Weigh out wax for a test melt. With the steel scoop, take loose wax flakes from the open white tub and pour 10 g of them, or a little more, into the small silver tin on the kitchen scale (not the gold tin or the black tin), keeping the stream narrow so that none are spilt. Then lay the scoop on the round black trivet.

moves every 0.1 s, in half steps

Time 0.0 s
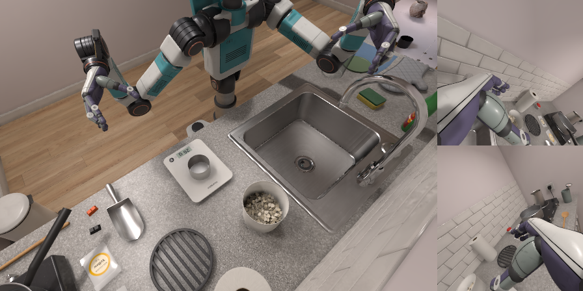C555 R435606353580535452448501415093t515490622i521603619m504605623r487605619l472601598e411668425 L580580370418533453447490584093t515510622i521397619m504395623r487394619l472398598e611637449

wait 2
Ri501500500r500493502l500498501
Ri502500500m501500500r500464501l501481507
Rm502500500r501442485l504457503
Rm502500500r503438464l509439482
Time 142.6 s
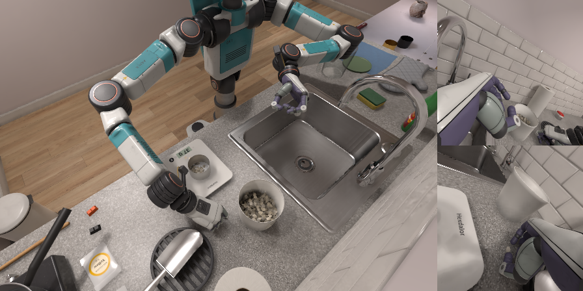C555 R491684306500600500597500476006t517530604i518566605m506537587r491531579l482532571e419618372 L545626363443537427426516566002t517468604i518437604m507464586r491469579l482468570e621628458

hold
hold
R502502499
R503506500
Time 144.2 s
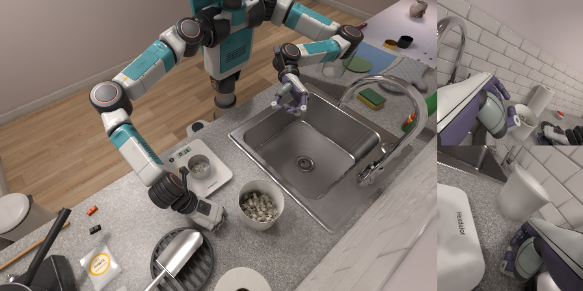C555 R492685306500600500597500476000t517534604i518562605m506537587r491531579l482532571e420619372 L545626363442537427426516566002t517468604i518437604m507464586r491469579l482468570e621628458

Ri501495499
Rt501501500i501495499
Rt500502500i500495499
Rt500503500i500495499
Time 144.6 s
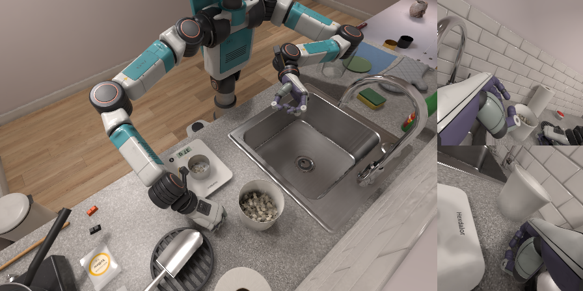C555 R492685306500600500597500476000t518536604i519556604m506537587r491531579l482532571e420619372 L545626363443537427426516566002t517468604i518437604m507464586r491469579l482468570e621628458

Rt500504500i501495499
R500500500t500505499i501495498
Rt500504499i501495498
Rt500500499i500498498m500500499r500500499l501500500
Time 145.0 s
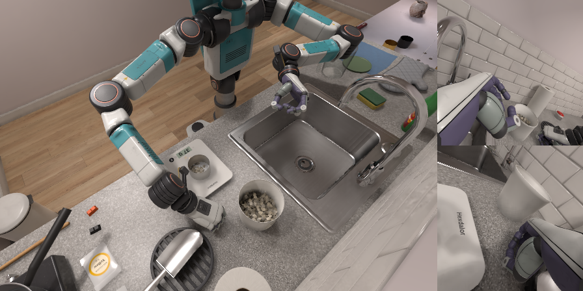C555 R492685307500600500597500476000t517540604i520552603m506537587r491531579l482532571e420619372 L545625363442537427426516566002t517468604i518437604m507464586r491469579l482468570e621628458

Rt501503497i501496497m500498496r500499496l501500497
Rl502499496
R500500500m500498496r500499496
R500502500t500503499m500498496r500499496l501499496
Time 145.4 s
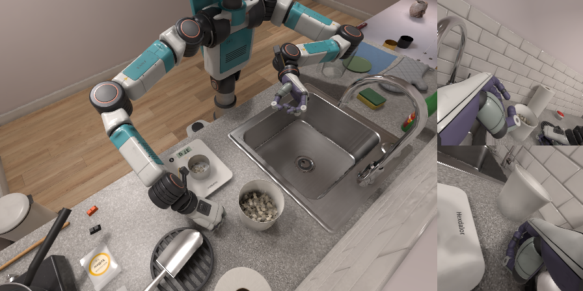C555 R492685306500600500597500476000t518540603i521551601m506535583r492531575l483531567e420619372 L545626363443537427426516566002t517468604i518437604m507464586r491469579l482468570e621628458

R500504500i500497498m500498496r500499496l501499496
Rm500499496r500499496l501499496
R500502503t500502500i499500500m500499496r500499496l501500497
Rr500499496
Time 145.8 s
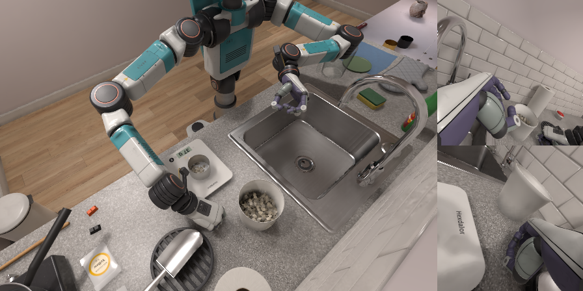C555 R492686306500600500597500476000t517540603i520551602m506533578r492529571l483530562e420619372 L545625363443537427426516566002t517468604i518437604m507464586r491469579l482468570e621628458

Rm500500498r500500497l500501500
R500504500t501503499i501498498
Rm500500498r500500497l500501500
Rm500500497r500500497l501500499
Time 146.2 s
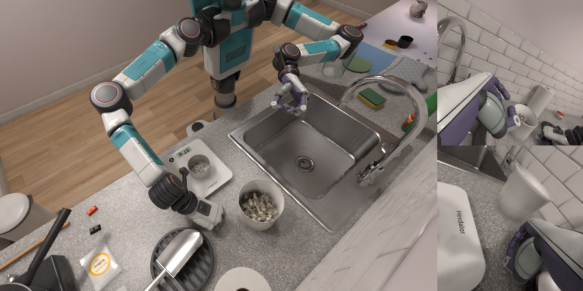C555 R492686306500600500597500476000t517540603i521551601m506533576r492529569l483531561e420619372 L545625363443537427426516566002t517468604i518437604m507464586r491469579l482468570e621628458

Rt501502499r500500496
R500498500t501501499i500499499m500500499r500500498l501500501
R498492501t500497501i499504501m500501505r500500503l500501504
R497478503t500493501i499511503m500502511r500500506l500500505
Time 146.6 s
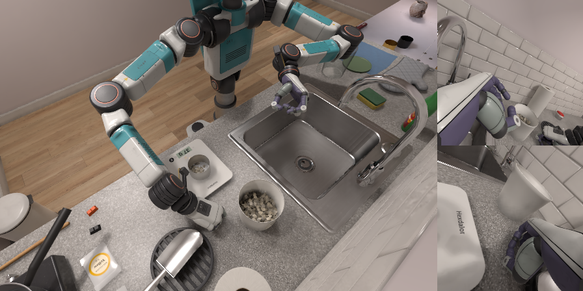C555 R492685306500600500597500476000t518540603i521552601m507533575r492529568l483531560e420619372 L545626363442537427426516566002t517468604i518437604m507464586r491469579l482468570e621628458

R493462504t499491502i498513503m500503511r499502509l499501510
R481458505500502500500t500493502i498509502m500503508
R466462510500506500500t500497501
R450472515500510500500
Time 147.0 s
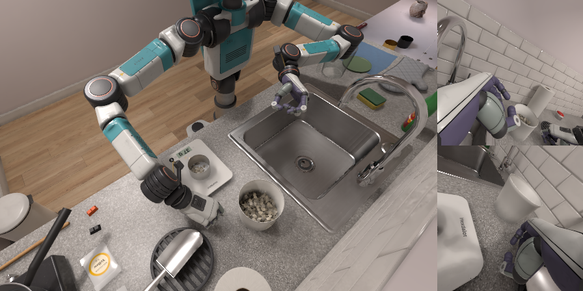C555 R489678307500600500597500475003t517531605i519564604m507536586r491531577l482531569e416615375 L545626363442537427426516566002t517468604i518437604m507464586r491469579l482468570e621628458

R433482522500514500500t500500499
R424492524500516500500l500501501
R421498524500516500500
R428506523500514500500
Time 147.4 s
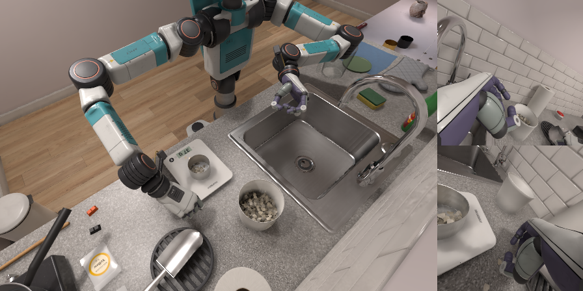C555 R471675312500600499593500463004t517531604i518564604m507536586r491531578l482532570e406607385 L545625363442537427426516566002t517468604i518437604m507464586r491469579l482468570e621628458

R439514520500512500500
R452522514500510500500
R465528511501506502500
R478526508501504502500
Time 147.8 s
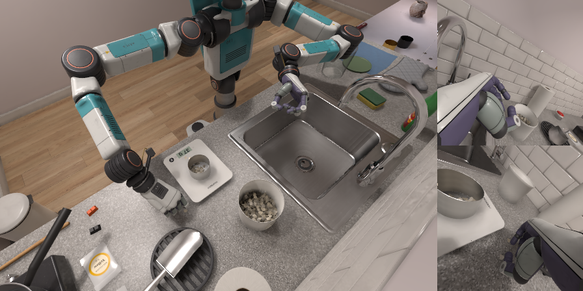C555 R460680316500600500590500456004t517531604i518564604m507536586r491531578l482532570e402602390 L545626363442537427426516566002t517468604i518437604m507464586r491469579l482468570e621628458

R485522504
R494516502
R498510501
R500504500
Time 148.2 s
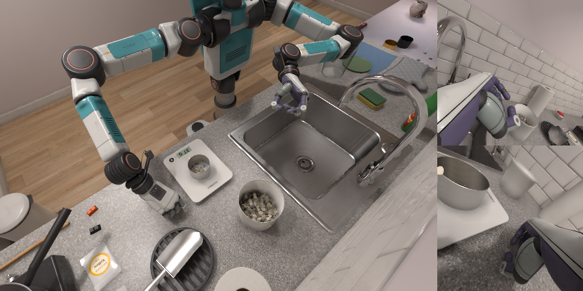C555 R459683317500600500590500456004t517531604i518564604m507536586r491531578l482532570e402602390 L545626363443537427426516566002t517468604i518437604m507464586r491469579l482468570e621628458

hold
R501500502
hold
hold
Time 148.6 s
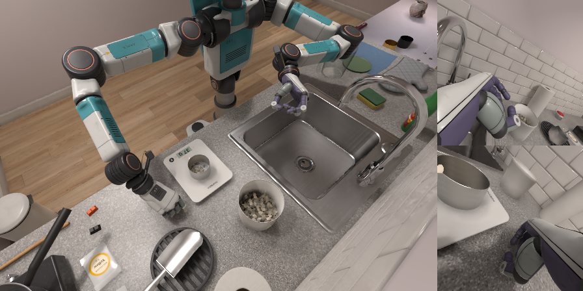C555 R459684317500600500590500456004t517531604i518564604m507536586r491531578l482532570e402603390 L545625363443537427426516566002t517468604i518437604m507464586r491469579l482468570e621628458

R500506500
R500512500
hold
R500502503
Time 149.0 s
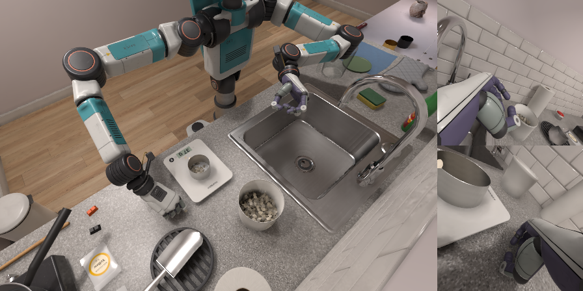C555 R459685316500600500590500456003t517531604i518564604m507536586r491531578l482532570e402603390 L545625363442537427426516566002t517468604i518437604m507464586r491469579l482468570e621628458

Ri500500501
hold
hold
Rt500503500i500498500
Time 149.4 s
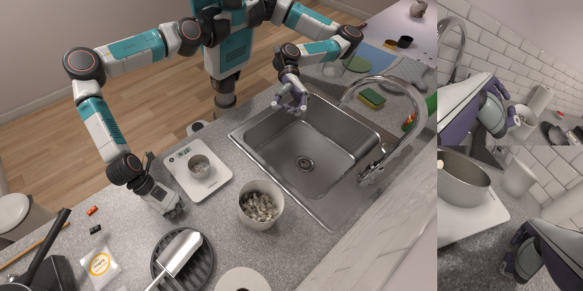C555 R459685317500600500590500455003t517531604i518564604m507536586r491531578l482532570e402603390 L545625363443537427426516566002t517468604i518437604m507464586r491469579l482468570e621628458

Rt500505500i500496500
hold
R498502501i500496500
Rt500502500i500497500
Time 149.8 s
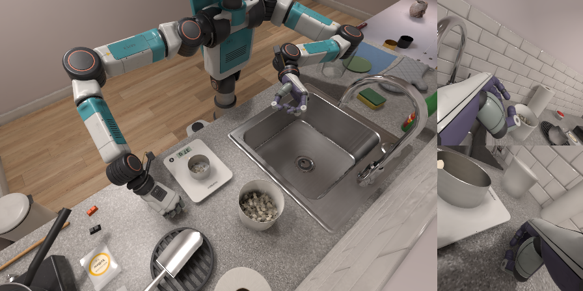C555 R459685317500600500590500455000t517536604i519560604m507536586r491531578l482532570e402603390 L545626363443537427426516566002t517468604i518437604m507464586r491469579l482468570e621628458

hold
Rt500499500
Rt500501499i500497499m500499498r500499498l501500499
Rt501502498i501496498m500498496r500499496l502499496
